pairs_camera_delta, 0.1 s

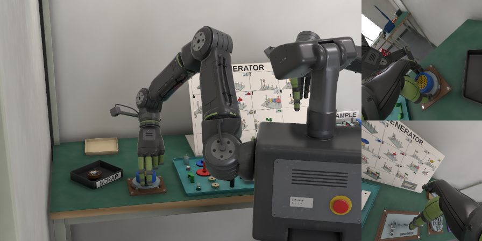R 351 -58 1822, 1 94 34, 17 -34 93, 96, tips 15 -12 123, 21 106 124, 4 106 125, -13 107 122, -28 104 102. L -102 159 1755, 1 94 34, -4 -34 94, 70, tips 19 -4 125, 23 -90 125, 4 -88 125, -10 -41 58, -22 -40 52. Base. Camera 1571, -1 -94 -34

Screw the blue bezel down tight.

R: position x=+0 y=+0 z=+0 rotation rx=+0.1 ry=+0.0 rz=+0.0 | L: position x=+0 y=-1 z=+0 rotation rx=+0.1 ry=+0.0 rz=+0.1 grip=+3 thumb thumb_x=-3 thumb_y=+1 thumb_z=+0 index index_x=+1 index_y=+0 index_z=+0 middle middle_x=+1 middle_y=-2 middle_z=+0 ring ring_x=+1 ring_y=+2 ring_z=+4 little little_x=+1 little_y=+1 little_z=+3 | base forward=+0 left=+0 turn_left=+0.0
